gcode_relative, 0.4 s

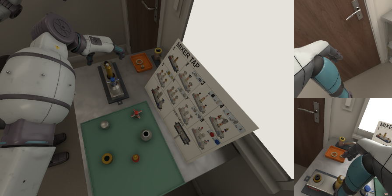R 724 -96 171, 2 31 -95, 100 -4 1, 119, tips 22 -13 152, 33 126 155, 9 128 154. L 706 475 205, 0 0 -100, -100 0 0, 119, tips 22 14 152, 30 -130 154, 6 -130 154. Base. Camera 691 -611 618, 23 47 -85, 91 -41 2

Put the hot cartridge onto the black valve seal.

T1 G91 G1 X-1.1 Y-12.9 Z4.6 A-0.2 B0.1 C0.0 S105.1
T1 M100 (thumb) 0.1 9.3 0.9
T1 M100 (index) -0.5 -10.8 0.7
T1 M100 (middle) -0.1 -12.1 0.0
